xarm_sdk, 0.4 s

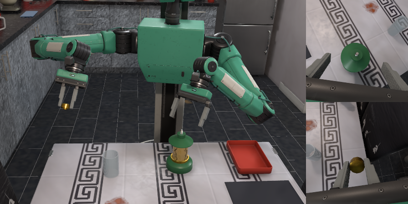R 673 -333 236, 61 -8 -79, 17 -96 23, 30. L 629 107 195, 52 -26 -81, -45 -89 0, 110. Base. Camera 1687 105 779, -89 -10 -44, -13 99 2
right.set_servo_cartesian([673.3, -332.8, 235.9, 163.6, -34.6, 19.6])
right.set_gripper_position(235)
left.set_servo_cartesian([628.7, 106.6, 195.0, -179.9, -35.8, -27.0])
left.set_gripper_position(850)
base.move(0.0, 0.0, 0.0)

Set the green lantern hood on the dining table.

right.set_servo_cartesian([673.2, -332.7, 236.1, 163.6, -34.6, 19.6])
right.set_gripper_position(0)
left.set_servo_cartesian([649.3, 96.0, 163.2, -179.9, -35.8, -27.0])
left.set_gripper_position(481)
